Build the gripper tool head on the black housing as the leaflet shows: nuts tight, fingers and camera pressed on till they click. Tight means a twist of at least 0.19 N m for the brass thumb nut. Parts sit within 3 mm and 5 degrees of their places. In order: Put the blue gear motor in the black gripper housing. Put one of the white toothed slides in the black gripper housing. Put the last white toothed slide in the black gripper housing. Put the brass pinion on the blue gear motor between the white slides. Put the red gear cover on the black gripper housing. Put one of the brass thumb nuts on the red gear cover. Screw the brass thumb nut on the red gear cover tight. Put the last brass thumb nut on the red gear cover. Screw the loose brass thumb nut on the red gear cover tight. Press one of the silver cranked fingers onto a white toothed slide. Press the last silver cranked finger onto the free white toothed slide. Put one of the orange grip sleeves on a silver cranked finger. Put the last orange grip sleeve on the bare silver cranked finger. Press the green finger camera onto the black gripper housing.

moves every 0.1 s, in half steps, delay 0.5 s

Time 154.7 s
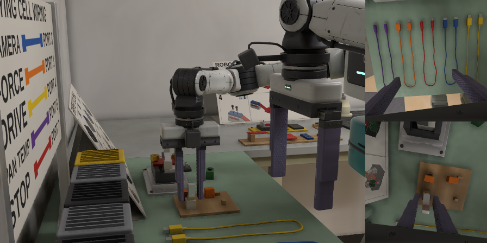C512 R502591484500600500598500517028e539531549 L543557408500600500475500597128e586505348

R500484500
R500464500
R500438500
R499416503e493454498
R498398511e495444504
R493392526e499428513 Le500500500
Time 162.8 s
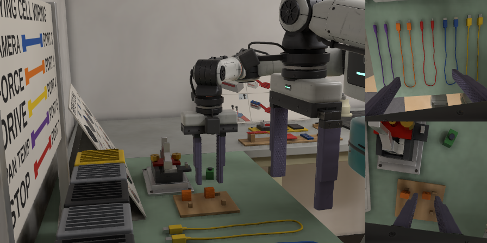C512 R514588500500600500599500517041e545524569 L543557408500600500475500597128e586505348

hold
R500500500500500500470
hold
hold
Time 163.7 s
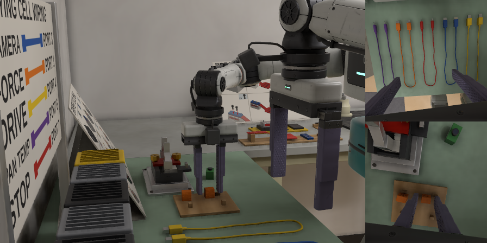C512 R514594500500600500599500517029e545527569 L543557408500600500475500597128e586505348

R500484500
R498464501
R498436505
R493416511
R478408532
R461412555e508454522
R447432575e514464527
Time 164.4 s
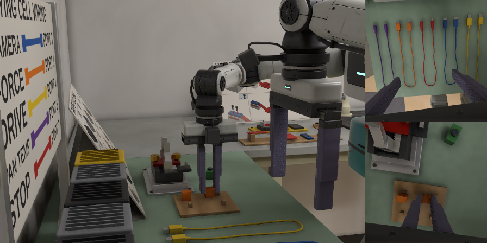C512 R514593500500600500599500517023e545526569 L543557408500600500475500597128e586505348

R437452588e517474528
R431466594
R432470596
R435478593
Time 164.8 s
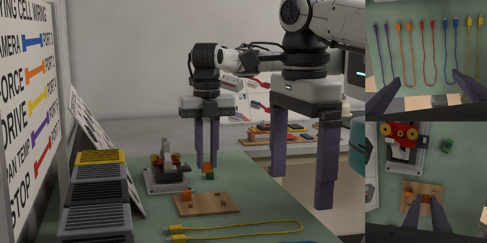C512 R511576504500600500599500517023e545519570 L543557408500600500475500597128e586505348

R437488588
R457508561
R478524532
R492520512
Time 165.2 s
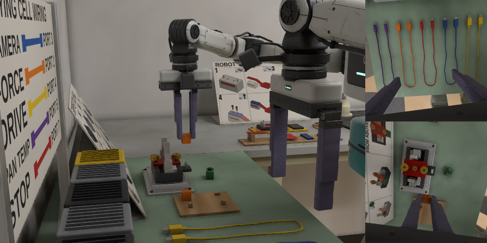C512 R498564522501600499599499517023e548513576 L543557408500600500475500597128e586505348

R496508501
hold
hold
hold
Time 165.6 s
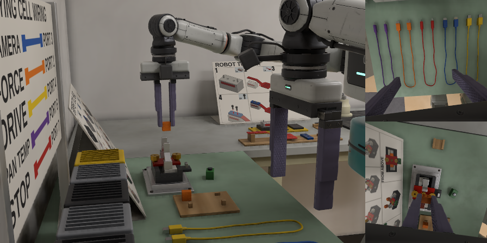C512 R486561540501600499599499517023e549511577 L543557408500600500475500597128e586505348

R500504500
R500510500500502500500
R500512500
R500512500
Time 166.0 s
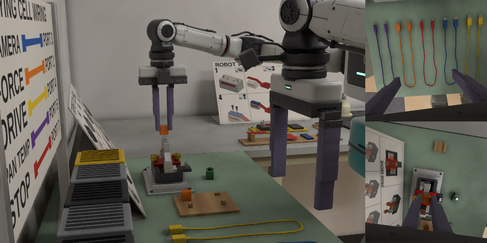C512 R484564542500600500599500517023e549512577 L543557408500600500475500597128e586505348

R500512500
R500510500
R500510500
R500512500
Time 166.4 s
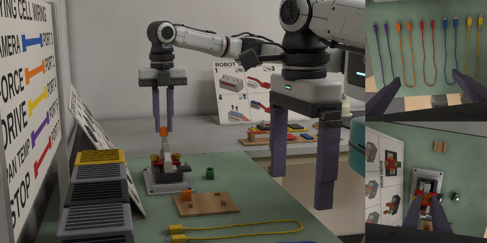C512 R484565542500600500599500516023e549513577 L543557408500600500475500597128e585505348

R500512500
R500512500
R502512499
R502510499
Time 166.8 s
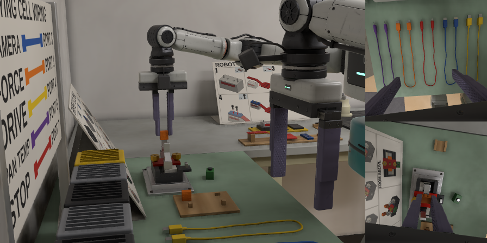C512 R484568542500600500599500516023e549514577 L543557408500600500475500597128e585505348

R500506500
hold
hold
R500502500500500500514
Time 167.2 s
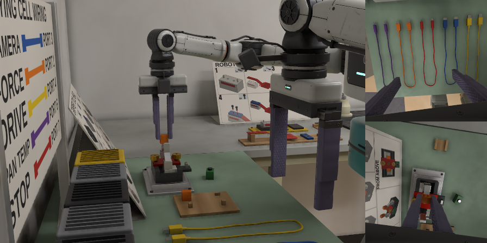C512 R484570542500600500599500516023e549515577 L543557408500600500475500597128e585505348

R500500500500500500512
hold
hold
hold
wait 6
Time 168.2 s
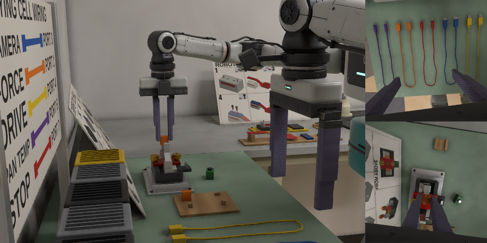C512 R485571542500600500599500516023e549516578 L543557408500600500475500597128e586505348

R500484500e499486498
R500470496
R507464474500502500500
R517468449500504500506
R527486419500504500500
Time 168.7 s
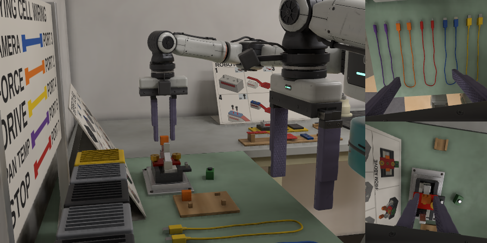C512 R485571542500600500599500516035e549516578 L543557408500600500475500597128e585505348

R534506397500504500500
R537516388500504500500e479504461
R539518387499506498500e475502452
R538524390499506498500e475510445
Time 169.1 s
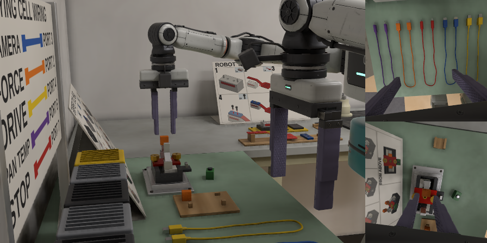C512 R486565538500600500599500515035e549513577 L543557408500600500475500597128e585506348

R532538398498504501500e478518448
R521568432498504501500e487530466
R511588468497504499500
R505580490497504499500
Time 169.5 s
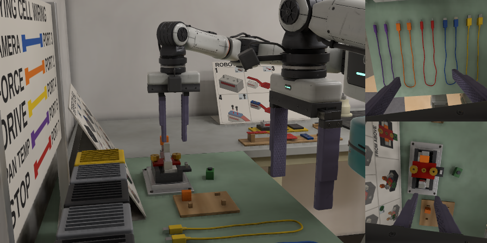C512 R493566515500600500599500512041e545513570 L543557408500600500475500597128e585505348

R501554497
R500526500
hold
hold
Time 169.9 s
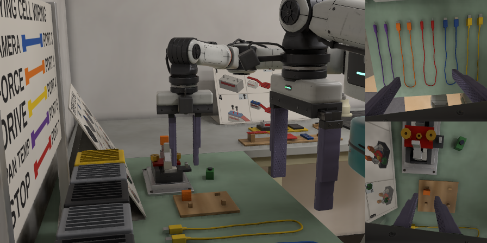C512 R499575497500600501600500508041e540517559 L543557408500600500475500597128e586505348

R499514503
R499528503
R501530502500498500500
R500522500
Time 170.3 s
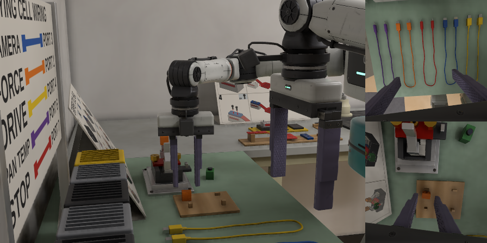C512 R500588496500600500600500506041e541523559 L543557408500600500475500597128e586505348

R500512500
hold
hold
R500500500501500502470
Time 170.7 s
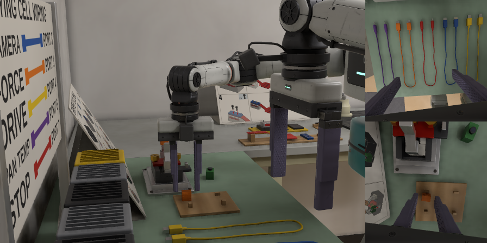C512 R499592496500600499600500507041e541525559 L543557408500600500475500597128e586505348

hold
hold
hold
hold
hold
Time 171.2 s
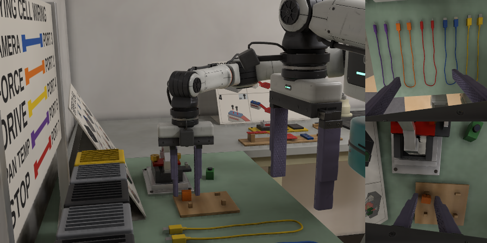C512 R500594497500600499600500507041e541527559 L543557408500600500475500597128e586505348

hold
hold
R500486500
R500468500
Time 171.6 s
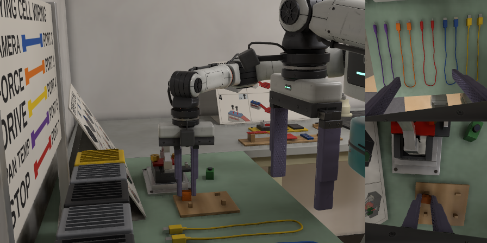C512 R500594497499600500600501507023e541527560 L543557408500600500475500597128e586505348

R499442503500498500500
R496424512501496497500e496456501
R484418538501494497500
R473420564500494500500
R466428581500494500500
R465438588500494500500
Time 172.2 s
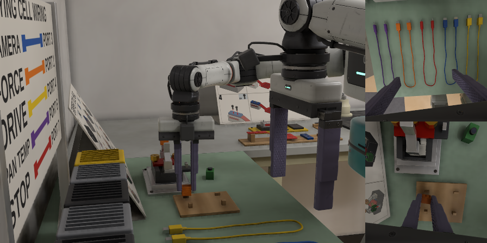C512 R500589497499600500600501508023e541525560 L543557408500600500475500597128e586505348

R465446588500494500500
R465458582502494499500
R476488556
R489518528
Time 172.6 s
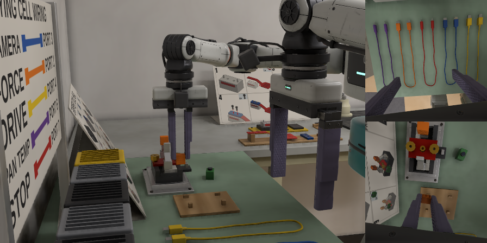C512 R495571507499600500599501512023e542516564 L543557408500600500475500597128e586505348

R497520510
R498508501
hold
hold
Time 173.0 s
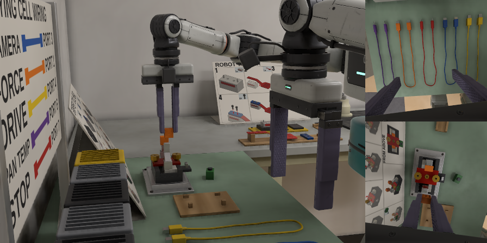C512 R488561523500600499599500516023e545511570 L543557409500600500475500597128e586505348

hold
R501504497
R501510497
R500512500
R499512503
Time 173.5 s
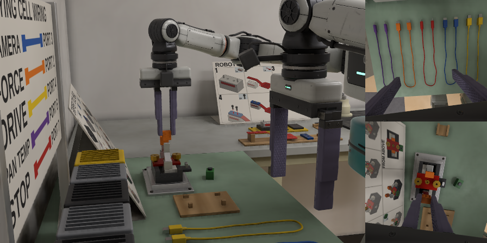C512 R487564527500600500599500517023e545512571 L543557408500600500475500597128e586505348

R500510500
R500510500
R500512500
R500512500
R500512500
